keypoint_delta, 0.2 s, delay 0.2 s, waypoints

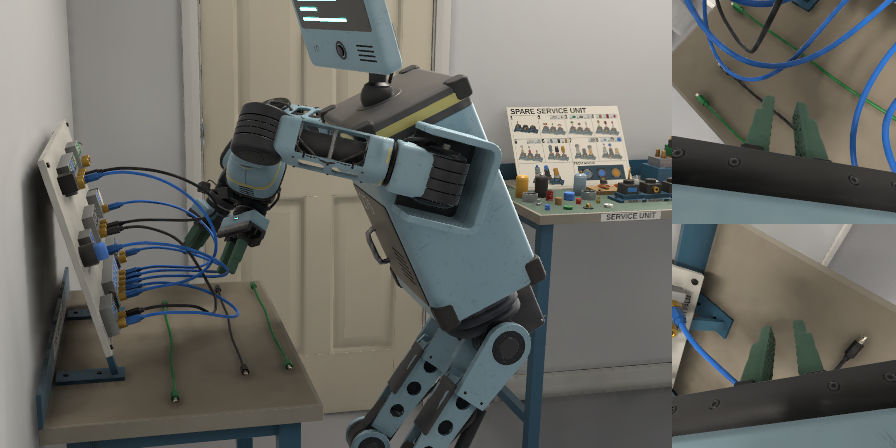R -343 562 2089, -56 83 -5, 49 37 79, 21. L -219 527 1810, -28 72 -63, -67 33 67, 21. Base. Camera 674, 0 23 97, 100 -1 0

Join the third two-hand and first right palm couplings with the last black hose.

R534529479504507566520497558 L546533467520491477536497495 B500500500
